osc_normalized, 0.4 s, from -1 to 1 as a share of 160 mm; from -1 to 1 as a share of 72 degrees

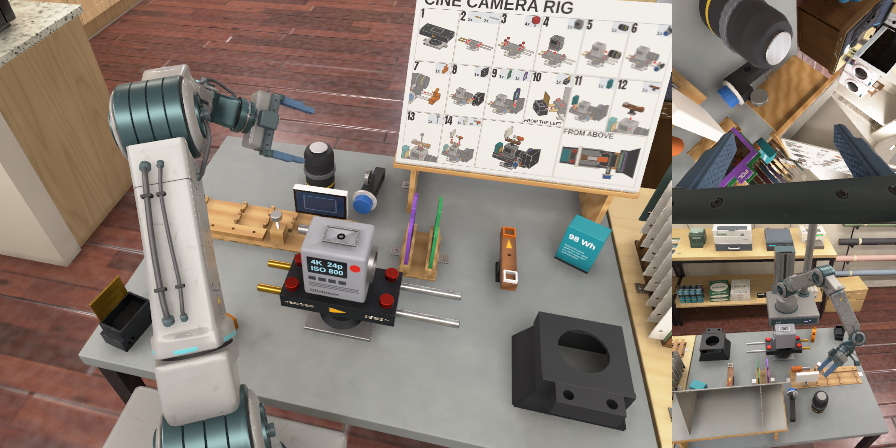R 703 83 206, 42 -76 -50, 75 -3 67, 97. Base. Camera -112 -196 795, 68 18 -71, 23 -97 -2

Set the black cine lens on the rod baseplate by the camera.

[0.225, 0.116, -0.365, -0.309, 0.224, 0.202, -0.76, 0.000, 0.000, 0.000]
